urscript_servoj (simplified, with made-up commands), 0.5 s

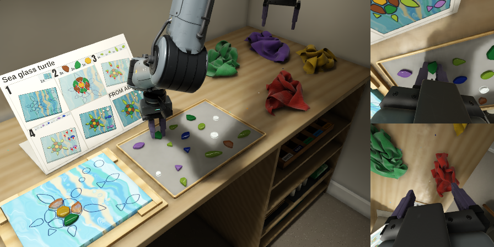R joints -50 -1 4 142 49 -92 17, 130 -320 255, 0 0 -100, -94 -34 0, 94. L joints -7 27 -34 86 -38 -59 36, 267 208 21, 0 0 -100, -59 -81 0, 23. Torso joints 761. Base. Camera -329 829 708, 49 -63 -61, -79 -61 -1
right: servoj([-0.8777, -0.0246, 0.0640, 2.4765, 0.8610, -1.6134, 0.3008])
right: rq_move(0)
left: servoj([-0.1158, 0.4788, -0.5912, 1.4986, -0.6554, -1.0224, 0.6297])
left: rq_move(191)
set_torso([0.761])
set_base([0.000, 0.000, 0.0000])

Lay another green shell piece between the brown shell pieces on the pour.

right: servoj([-0.8776, -0.0239, 0.0630, 2.4765, 0.8605, -1.6136, 0.3024])
left: servoj([-0.2465, 0.4885, -0.3589, 1.6861, -0.8158, -1.1338, 0.8174])
left: rq_move(229)
set_base([0.000, 0.000, 0.0003])
